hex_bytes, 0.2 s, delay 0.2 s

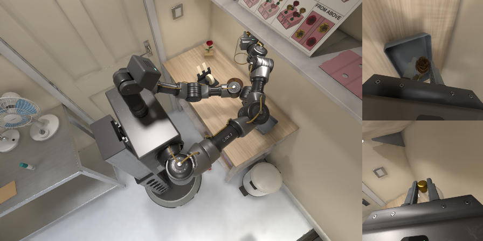R 298 695 879, 1 17 98, 100 0 -1, 23. L 380 1046 617, 45 89 10, 86 -47 22, 31. Base. Camera 1139, -9 88 46, 100 10 0

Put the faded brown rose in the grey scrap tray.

800800800800800800FE780178F8E6800800800BC0800800800
